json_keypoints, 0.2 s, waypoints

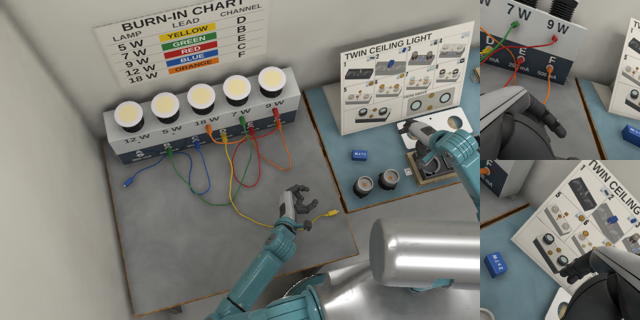R 443 -271 153, -8 0 -100, 100 0 -8, 96, tips 15 -12 123, 21 106 124, 4 106 125. L 405 42 68, 17 -84 -51, -96 -25 10, 17, tips 15 -24 124, 15 -70 126, 6 -43 74. Base. Camera 63 342 1445, 35 -9 -93, -27 -96 -1
{"right": {"points": [452.4, -270.9, 273.1, 385.3, -270.6, 157.9, 501.0, -270.6, 149.0], "thumb": [15.0, -12.0, 123.1], "index": [21.2, 105.6, 124.3], "middle": [4.0, 106.3, 125.3]}, "left": {"points": [384.8, 143.4, 129.2, 387.2, 37.5, 69.7, 423.1, 47.0, 66.0], "thumb": [15.0, -24.1, 124.2], "index": [15.3, -69.8, 125.8], "middle": [6.4, -43.1, 73.8]}, "base": [0.0, 0.0, 0.000]}

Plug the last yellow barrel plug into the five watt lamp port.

{"left": {"points": [365.8, 130.1, 120.5, 357.1, 28.3, 54.9, 393.9, 32.9, 53.4], "thumb": [14.8, -24.1, 124.2], "index": [15.2, -69.5, 125.8], "middle": [6.4, -43.2, 74.1]}, "base": [-0.1, 0.0, 0.000]}
